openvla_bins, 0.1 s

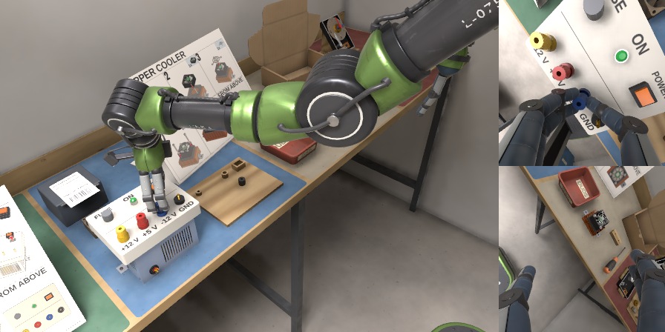R 396 -201 980, -39 41 83, -25 -91 33, 126, tips 0 -75 146, 12 74 147, -12 74 147. L -183 76 820, 9 90 43, -8 -42 90, 7, tips 0 13 145, 12 -12 146, -12 -10 146. Base. Camera 703, -7 -78 -63

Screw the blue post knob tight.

128 128 128 128 128 128 255 128 128 128 128 128 128 128 128 128 129 128 128 131 159 153 0 128 128 128 128 128 128 128 128 128 128 128 128
